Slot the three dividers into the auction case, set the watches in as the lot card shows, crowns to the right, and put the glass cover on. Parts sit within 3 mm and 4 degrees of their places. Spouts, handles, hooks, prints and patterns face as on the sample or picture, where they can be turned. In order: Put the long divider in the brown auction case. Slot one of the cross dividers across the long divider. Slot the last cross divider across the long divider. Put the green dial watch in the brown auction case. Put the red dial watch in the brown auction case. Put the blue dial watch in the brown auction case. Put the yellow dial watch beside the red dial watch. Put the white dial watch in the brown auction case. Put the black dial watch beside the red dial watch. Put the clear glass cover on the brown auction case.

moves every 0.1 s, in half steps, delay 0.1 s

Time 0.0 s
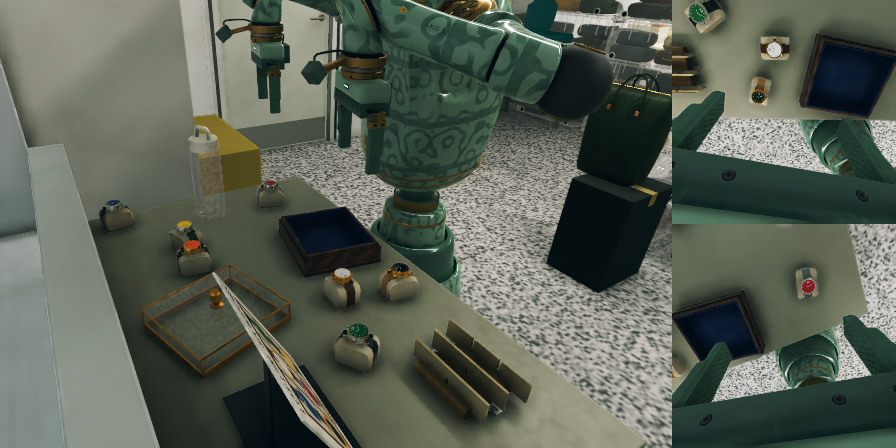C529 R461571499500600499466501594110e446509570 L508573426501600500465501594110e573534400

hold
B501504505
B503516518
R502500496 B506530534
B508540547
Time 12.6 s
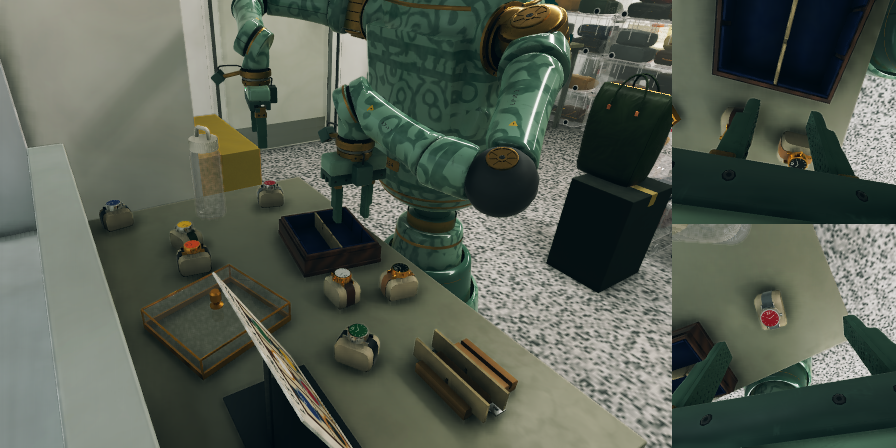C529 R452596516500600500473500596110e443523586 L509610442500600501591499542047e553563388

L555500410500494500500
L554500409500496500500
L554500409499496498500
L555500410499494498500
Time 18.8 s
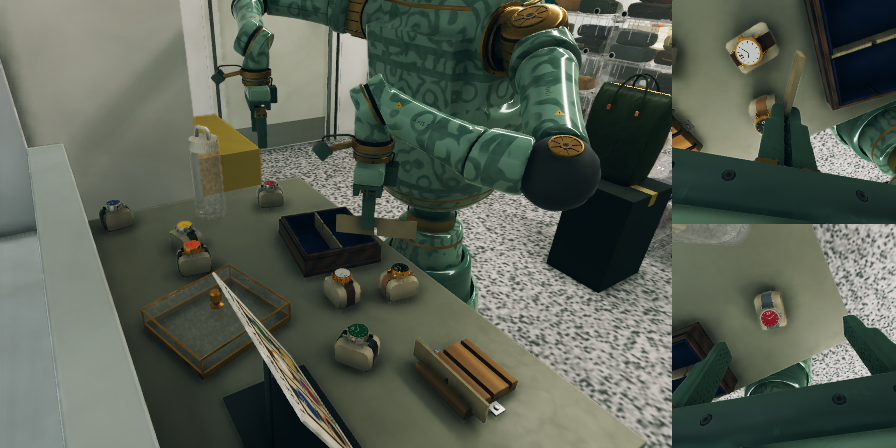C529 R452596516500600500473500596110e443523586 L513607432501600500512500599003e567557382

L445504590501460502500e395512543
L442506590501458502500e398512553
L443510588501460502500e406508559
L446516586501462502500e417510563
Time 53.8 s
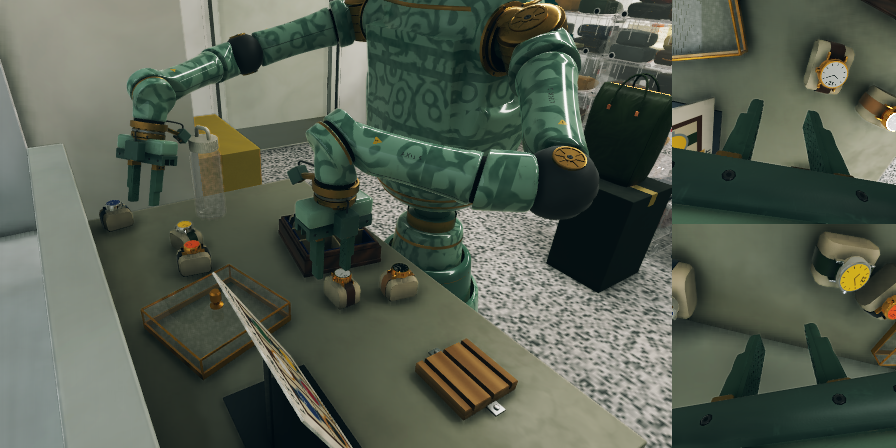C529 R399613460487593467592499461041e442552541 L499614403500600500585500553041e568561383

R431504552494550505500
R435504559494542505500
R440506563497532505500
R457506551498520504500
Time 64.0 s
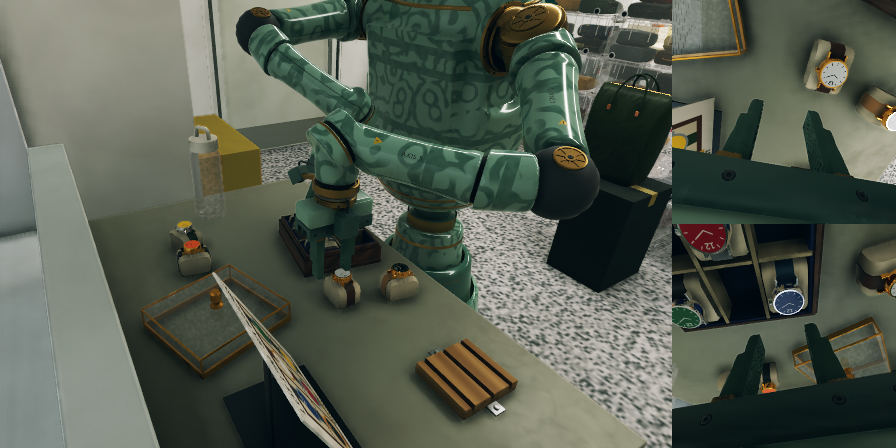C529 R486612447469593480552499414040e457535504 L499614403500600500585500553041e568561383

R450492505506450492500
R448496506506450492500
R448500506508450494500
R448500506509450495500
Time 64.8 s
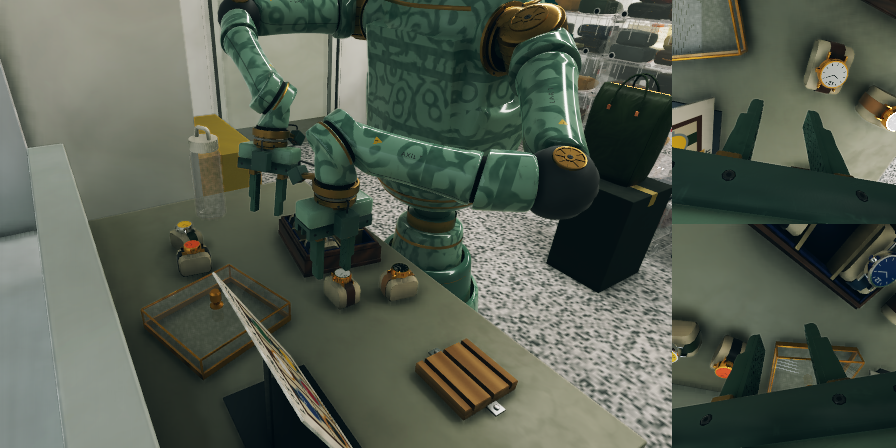C529 R463611450494597478596499473040e444530525 L499614403500600500585500553041e568561383

R447504508510450500500
R447504508510448500500
R445504509508448501500
R444502510510448502500
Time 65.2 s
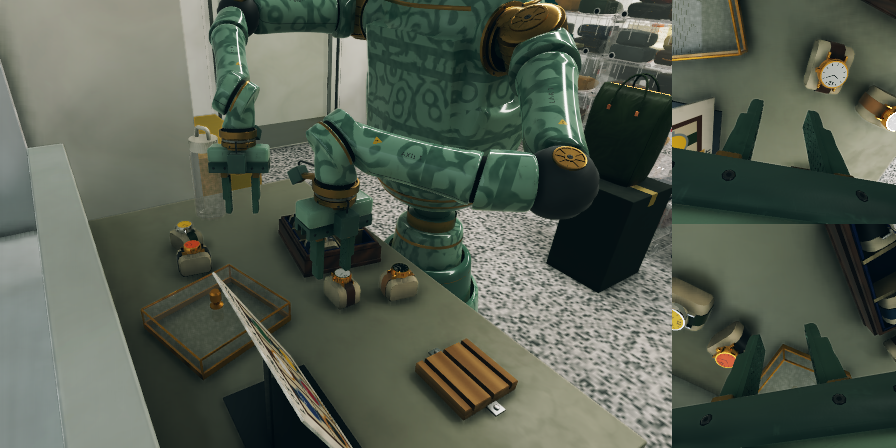C529 R451612451502599485599499510040e443530526 L499614403500600500585500553041e568561383

R444504510511450504500
R445504509509450505500
R445504509509450505500
R442504509508450506500
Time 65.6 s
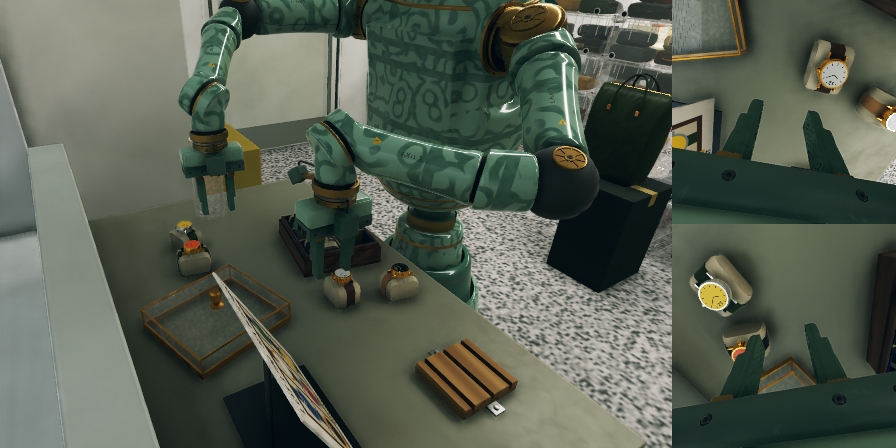C529 R439613454504600493589500545040e444530524 L499614403500600500585500553041e568561383

R437504508508450506500
R438506510507456505500
R447504508504470505500
R463502505501486504500
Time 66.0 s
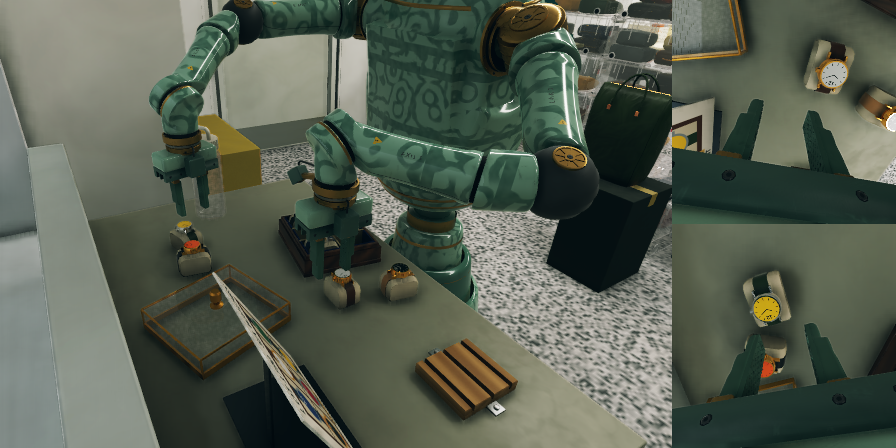C529 R426614455501600500569499572040e446532520 L499614403500600500585500553041e568561383

R481500502
hold
R498500501500500500500
hold
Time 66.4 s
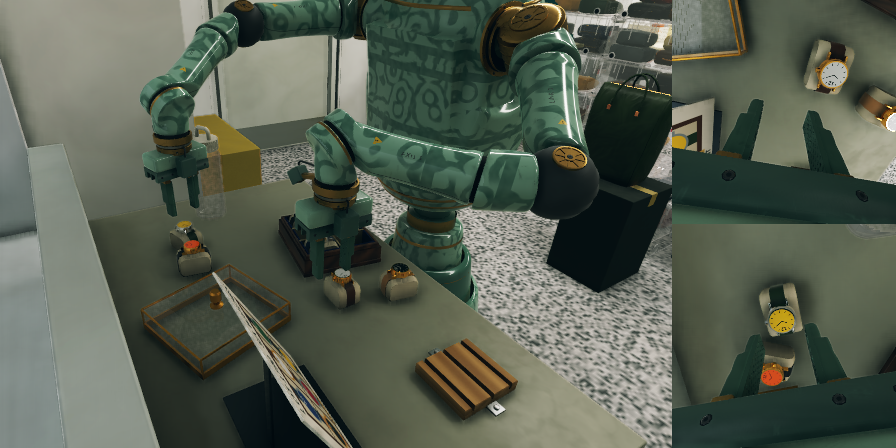C529 R422614456500600500566500575040e446533519 L499614403500600500585500553041e568561383

hold
R497516500500500500508
R493532501
R494540502
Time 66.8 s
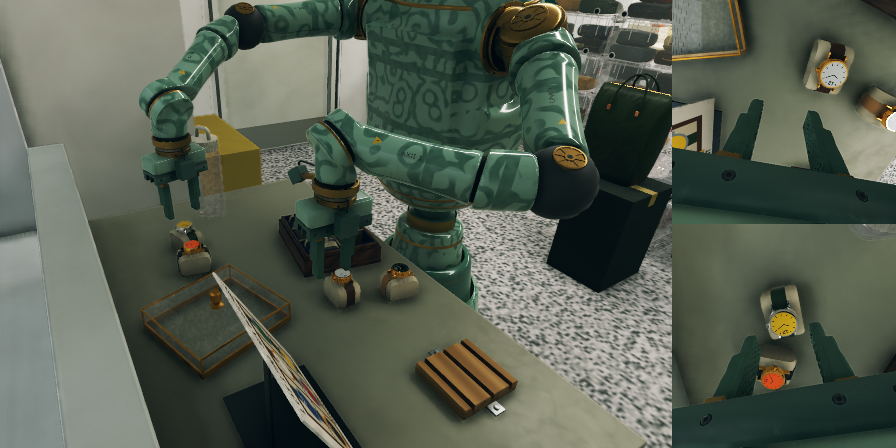C529 R421617456500600500566500575048e447534518 L499614403500600500585500553041e568561383

R497538500498502501500
R500532500
R501522502
R500510500
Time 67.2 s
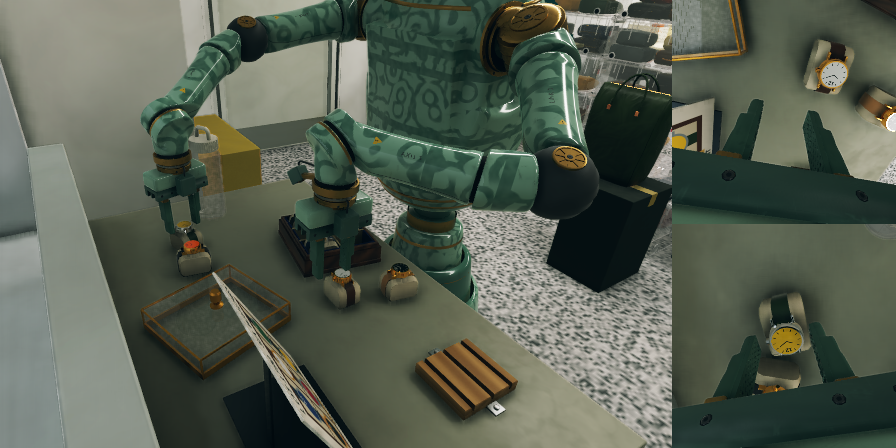C529 R421624456500600500567500574048e449540517 L499614403500600500585500553041e568561383

hold
hold
hold
R501500502
R501500502500500500497
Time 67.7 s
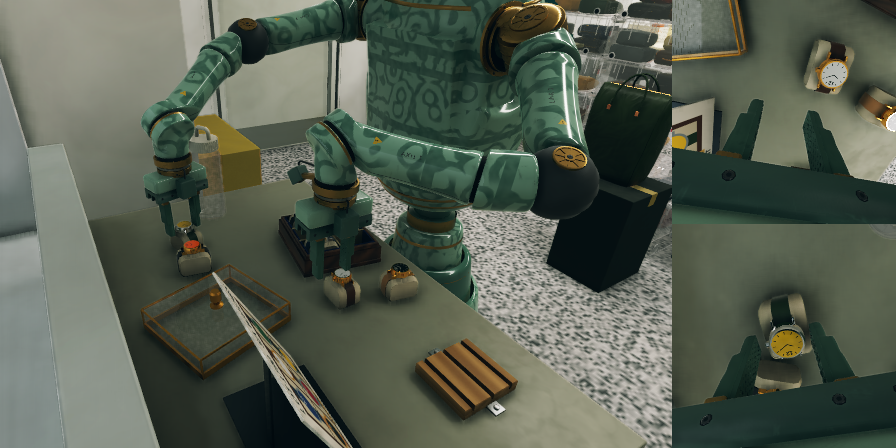C529 R421625456500600500567500574048e449541516 L499614403500600500585500553041e568561383

hold
R501498502500500500497
hold
R500498500500500500497
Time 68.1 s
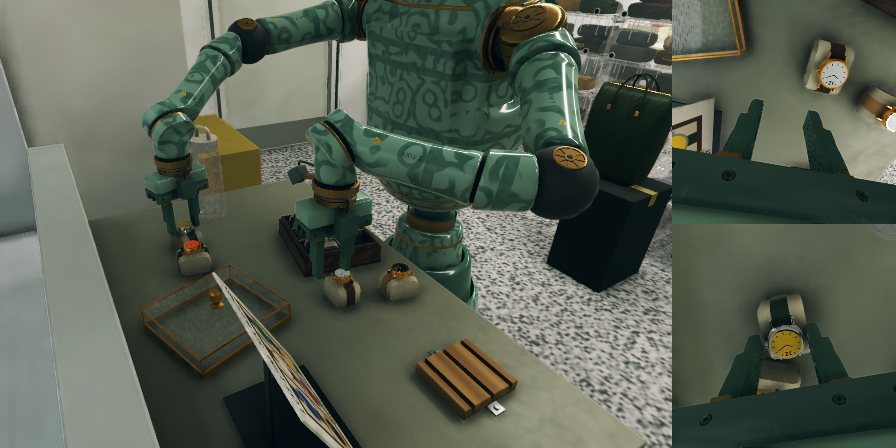C529 R421625456500600500567500574042e449541517 L499614403500600500585500553041e568561383

hold
R500500500500500500497
hold
R501500502500500500497
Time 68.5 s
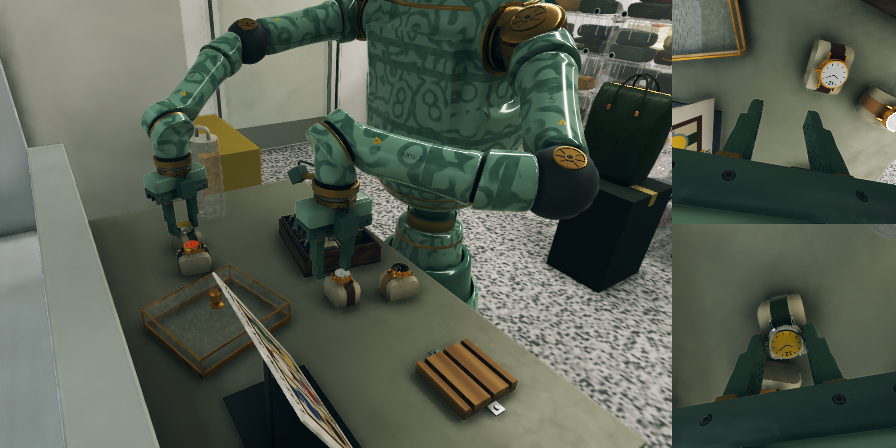C529 R421625456500600500567500574037e449541516 L499614403500600500585500553041e568561383

hold
hold
hold
R501482502
R501460502
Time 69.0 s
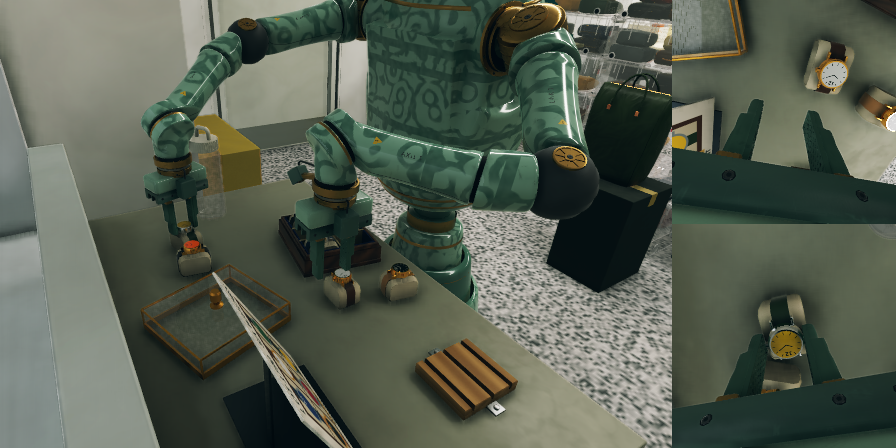C529 R421625456500600500567500574035e449541516 L499614403500600500585500553041e568561383

R500432500
R504412502500502500500
R521412506500518500500
R541426512500534500500
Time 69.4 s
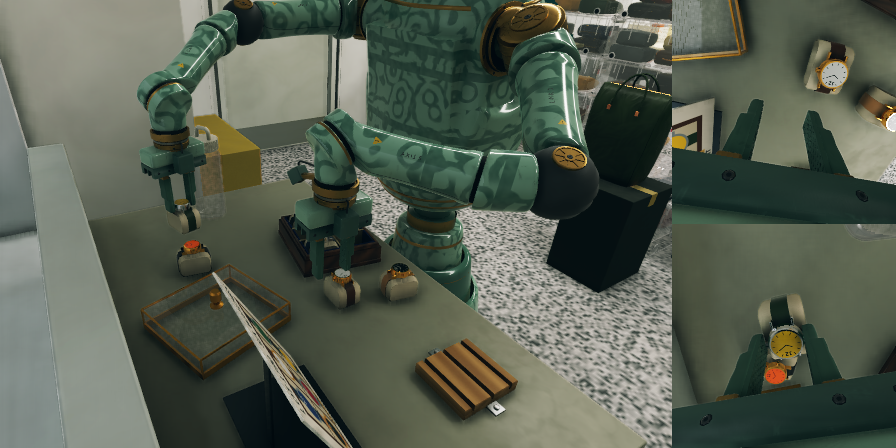C529 R421610456500600500569501573035e446532520 L499614403500600500585500553041e568561383

R559448518500546500500
R569470521502554499500
R572486521502556499500
R575492521502558499500
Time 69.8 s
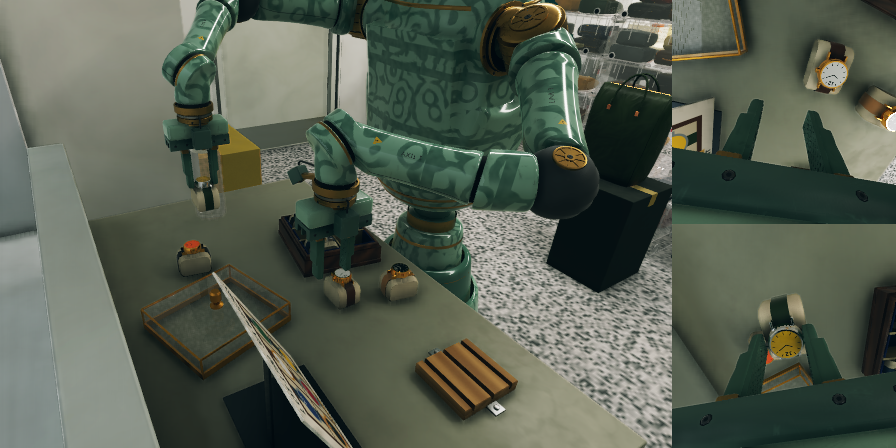C529 R434601460500600500590500544035e443521527 L499614403500600500585500553041e568561383

R573496523500558500500
R575498521500556500500
R573498520500556500500
R575498521500558497500
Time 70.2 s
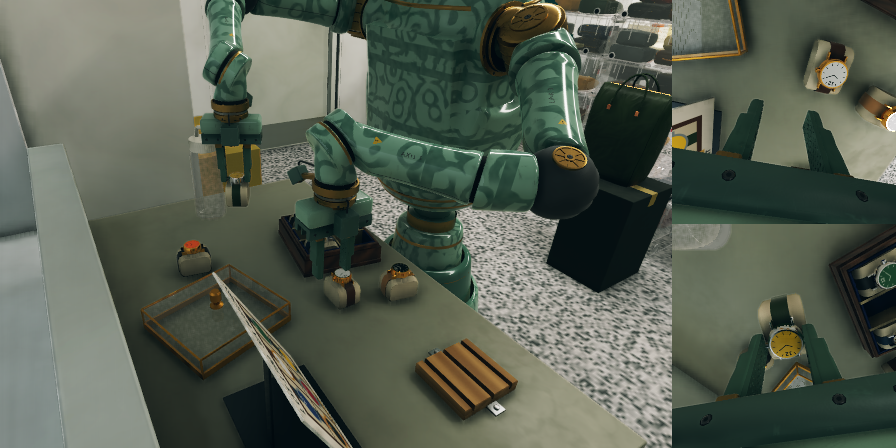C529 R450600464499600500600501503035e442518531 L499614403500600500585500553041e568561383

R575500521500558497500
R573502523500558500500
R575502521500558500500
R573502520502556499500
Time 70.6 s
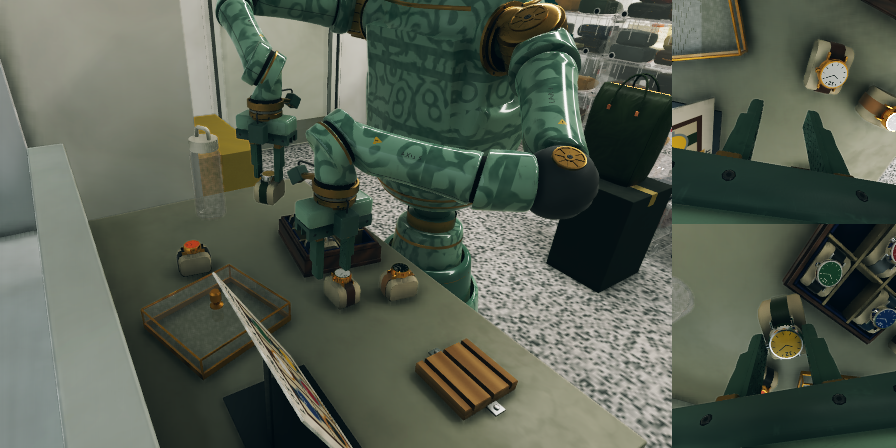C529 R466600469500600499592500461035e442519532 L499614403500600500585500553041e568561383

R572502521502556499500
R572502521500558500500
R575504521500558500500e506514479
R572506521500556500500e508518475
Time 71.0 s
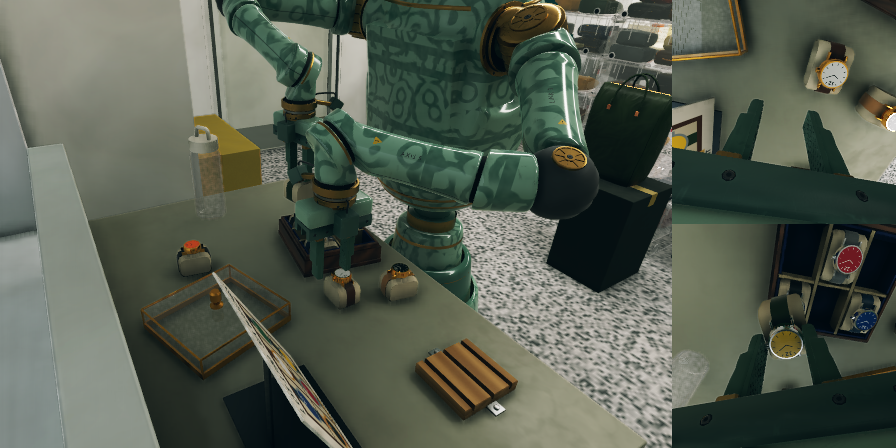C529 R482601473500600500568500426035e442522529 L499614403500600500585500553041e568561383

R571512519500550500500e508526472
R566516520500540500500e510530471
R548518515499524498500e509526480
R528518508499510498500
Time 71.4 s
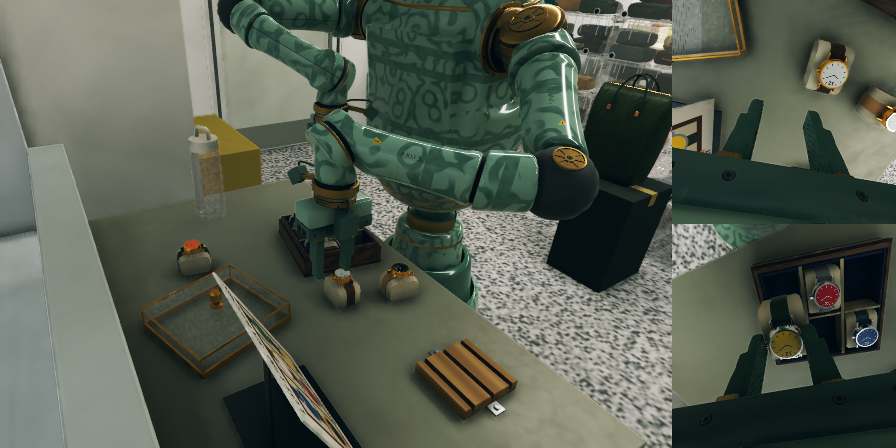C529 R497604477500600499540499408035e444527523 L499614403500600500585500553041e568561383

R512512505
R504504502
hold
hold
R497506500
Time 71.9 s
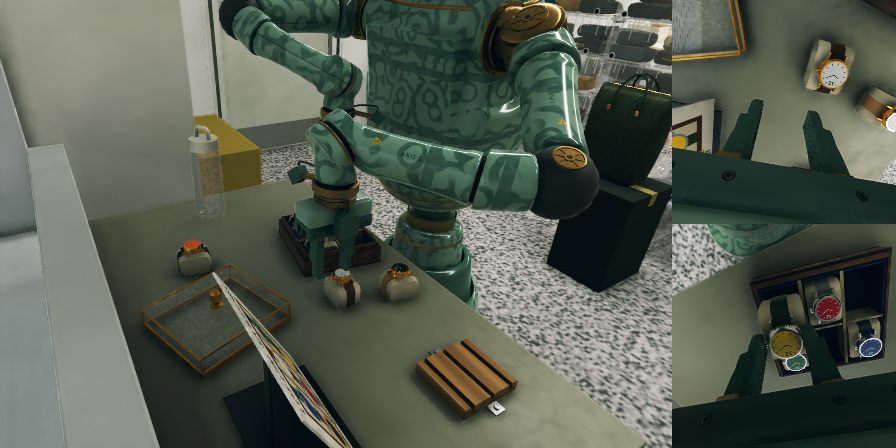C529 R499607478500600499538499407035e445530522 L499614403500600500585500553041e568561383

R497518500502500499500
R500528500
R500534500
R500534500
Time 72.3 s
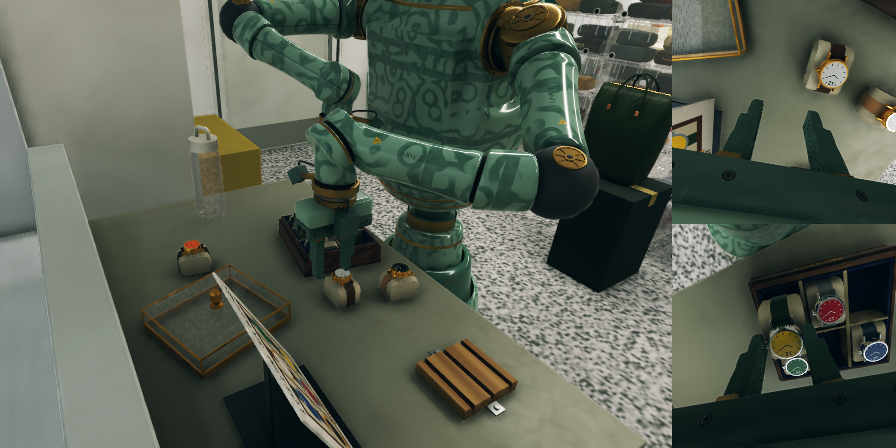C529 R499611477501600500537499407035e445532521 L499614403500600500585500553041e568561383

R501530502
R501528502
R501528502
R500526500
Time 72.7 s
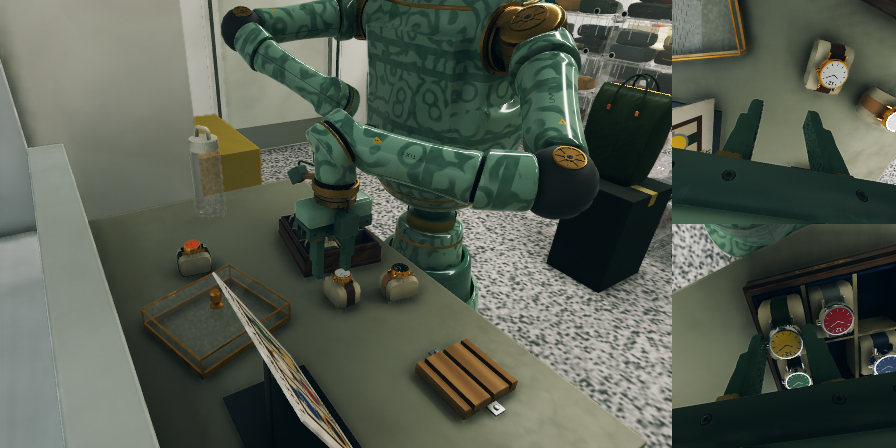C529 R498618477501600500538499407035e446537521 L499614403500600500585500553041e568561383

R500522500
R501512502
hold
hold
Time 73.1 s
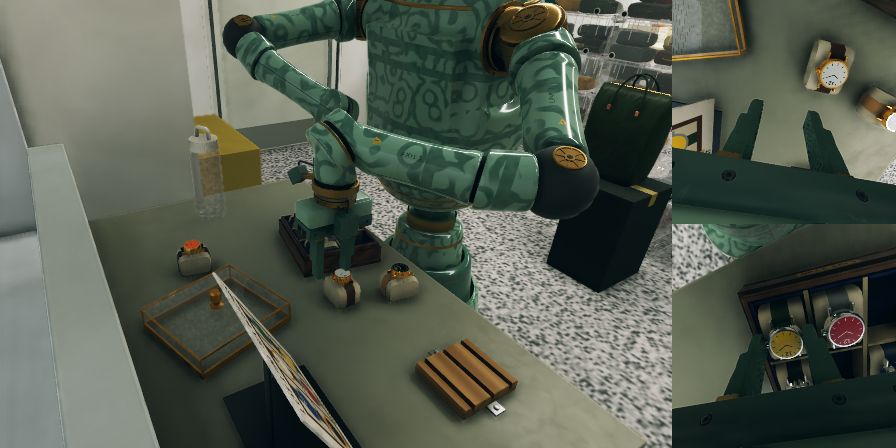C529 R498623477501600500537499407035e446540521 L499614403500600500585500553041e568561383

hold
hold
hold
R500500500500500500505
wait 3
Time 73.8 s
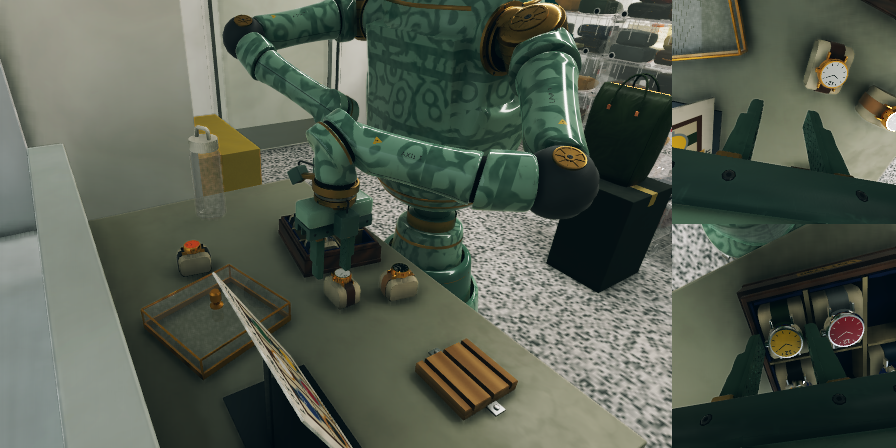C529 R498623477501600500538499407040e446540521 L499614403500600500585500553041e568561383

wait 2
R500480500 L506500516
R498462504 L512500534
R482450522 L520502549
R463448543 L523504556
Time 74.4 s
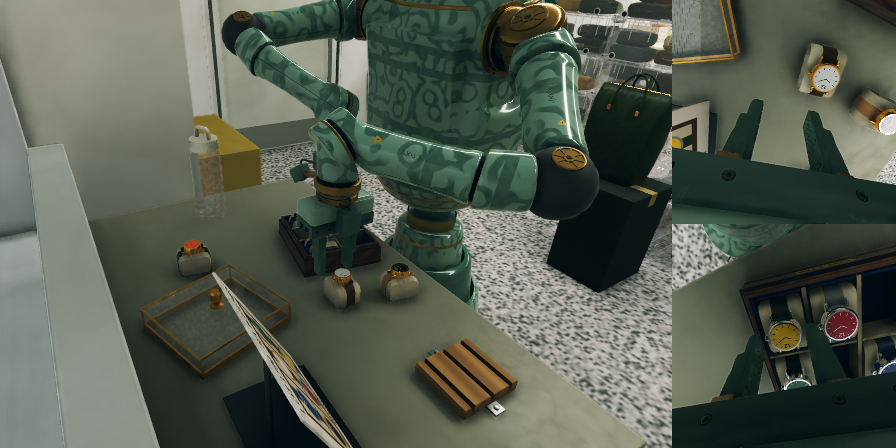C529 R498619477501600499538499407040e446538521 L500614407499600500585500553041e568561383

R447464562 L518504547
R436486573501500502500e468468594 L512504534
R433498579e476472600 L507502518
R431502580
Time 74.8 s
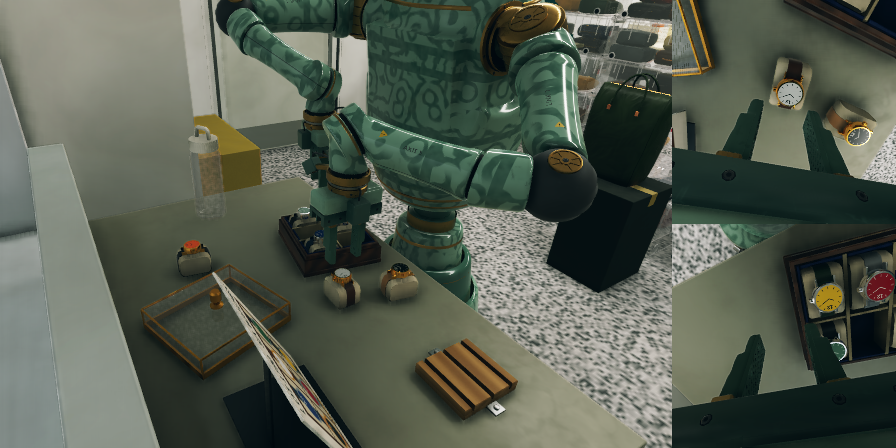C529 R488611490501600499538499407040e439530537 L504615416499600500585501553041e568562383

R436502573
R444504564
R459504547
R476502530
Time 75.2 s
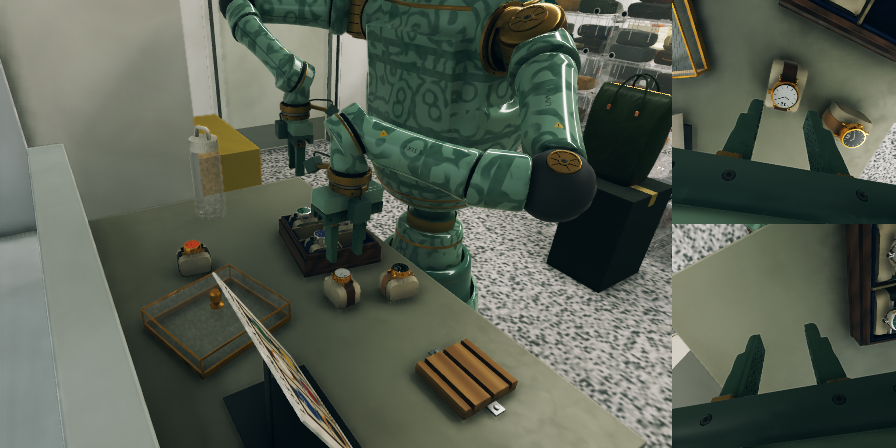C529 R474612506500600499538499407040e437526561 L504615417499600500585500553041e568562383

R489500515
hold
hold
hold
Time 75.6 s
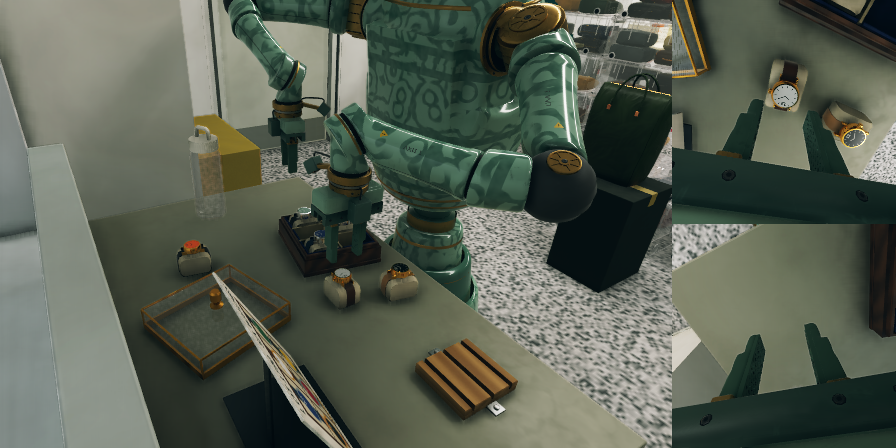C529 R470612510500600500538500407040e438526567 L504615417499600500585500553041e568562383

hold
L497518503499500498508
L495538504
L497546503
L498542501
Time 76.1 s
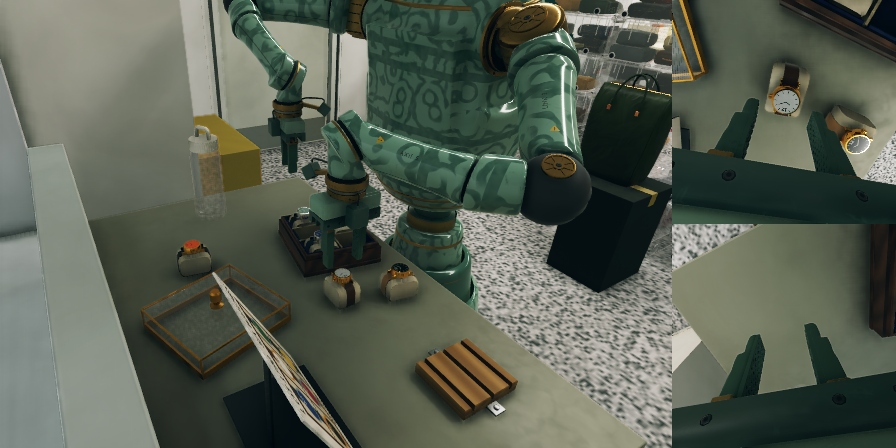C529 R470612510500600500538500407040e438526566 L504619417500600500585500553049e568564385

L501534502
L501524502
L500512500
hold
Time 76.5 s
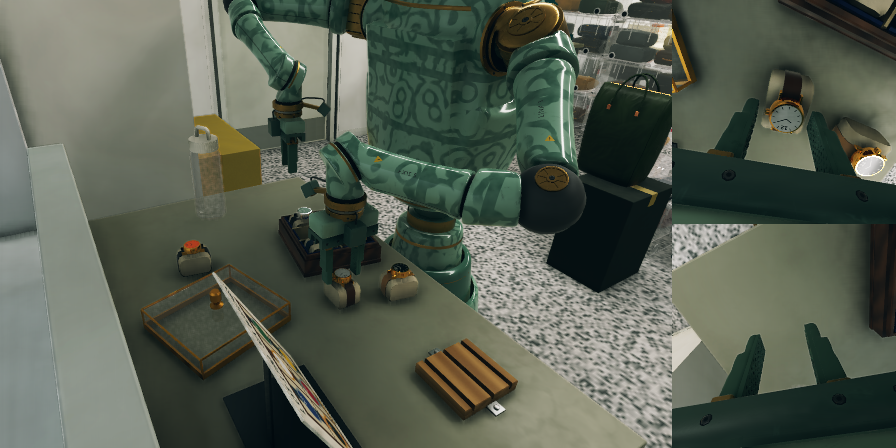C529 R470612510500600500538500407040e438526566 L504627418500600500585500553049e568568387

hold
L501500502500500500497
L501500502500500500496
L500500500500500500497
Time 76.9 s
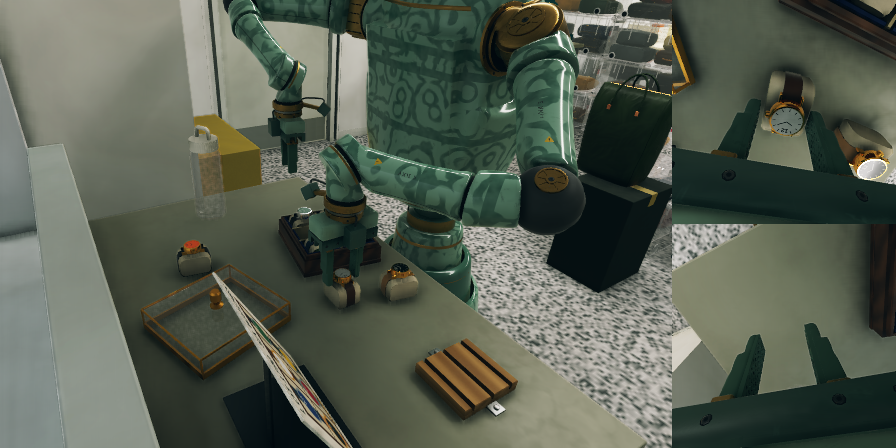C529 R470612510500600500538500407040e438526566 L504627418500600500585500553045e568569387

L500498500
L500498500500500500497
hold
L501500502500500500497
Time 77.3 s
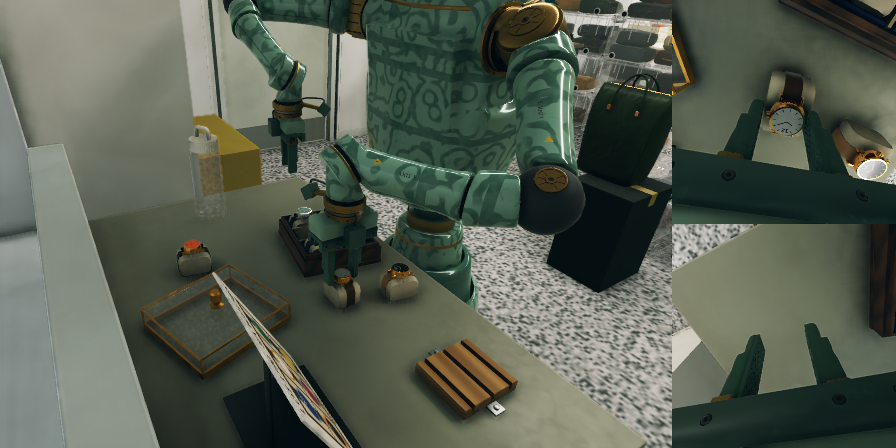C529 R470612510500600500538500407040e438526566 L504627418500600500585500553039e568569387

hold
L501500502500500500497
hold
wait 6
L503482500
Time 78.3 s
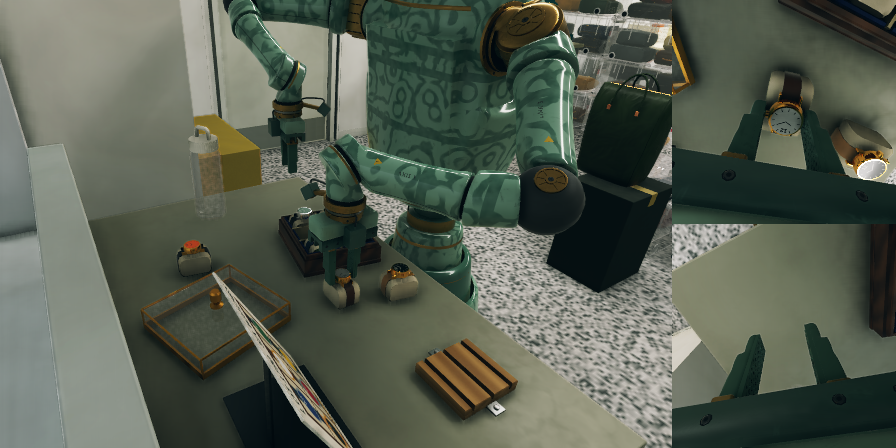C529 R470612510500600500538500407040e438526566 L504627418500600500585500553036e568569387

L503462500
L500434500
L500416503500504500500
L498418510500522500500
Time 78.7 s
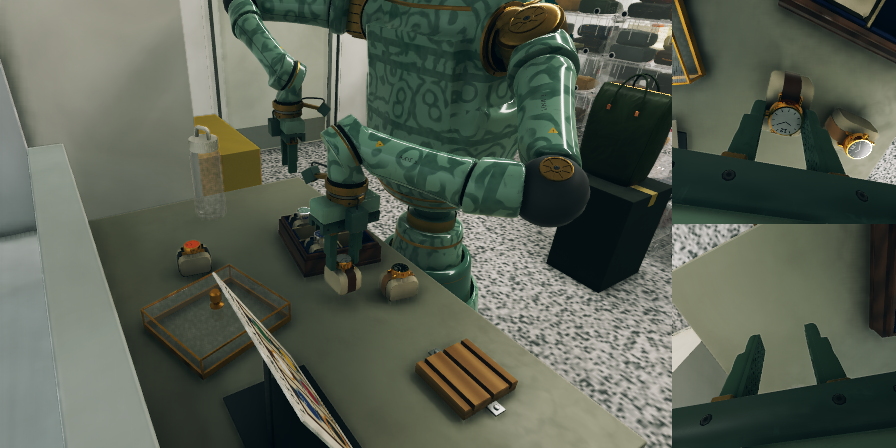C529 R470612510500600500538500407040e438526566 L504617418500600500585500553036e568565385

L494432518500540500500e476476494
L490452529500550500500
L488470541500556500500
L483482545499558498500
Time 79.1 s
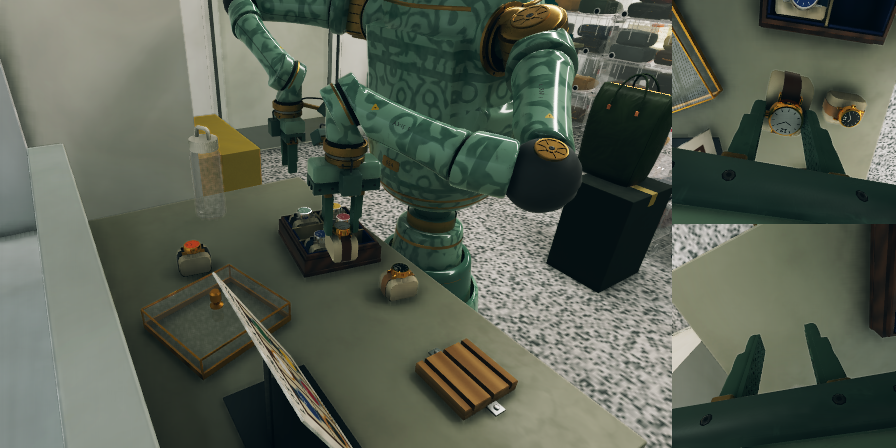C529 R470612510500600500538500407040e438526566 L502604422500600500597500525036e563558383

L481490549499558498500
L481496552500558500500
L482500551500558500500
L482500551500558500500e459522529
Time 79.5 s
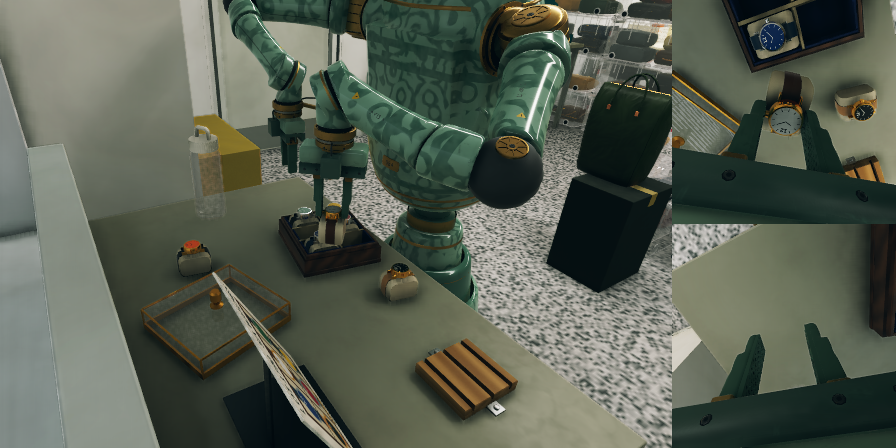C529 R470612510500600500538500407040e438526566 L498603433500600500598500481036e553559387

L482498551500558500500
L482500551500556500500
L481502549498556501500
L481502549500558500500
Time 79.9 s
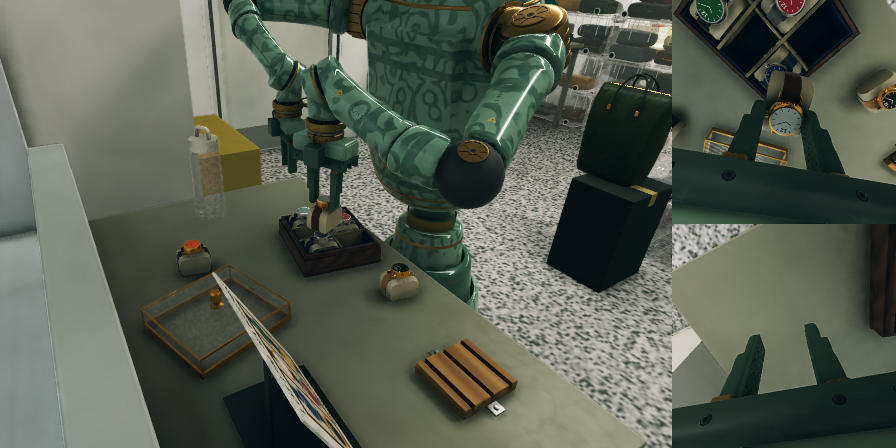C529 R470612510500600500538500407040e438526566 L494603444501600500581499441036e543563393

L481504549501556502500e465524539
L482508551501556502500e469530544
L484512550500552500500e471520540
L487518537500534500500e479510528
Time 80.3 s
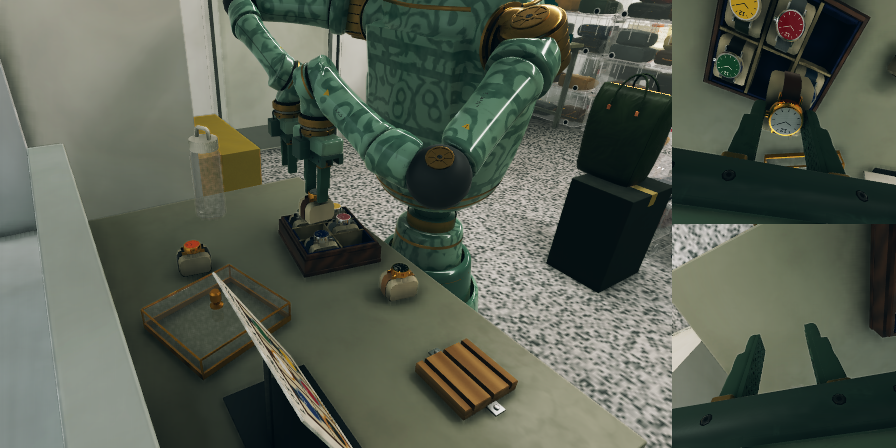C529 R470612510500600500538500407040e438526566 L490605455500600500549500413036e536568401

L492522522500516500500e493512516
hold
L500502503
L501498502501500502500
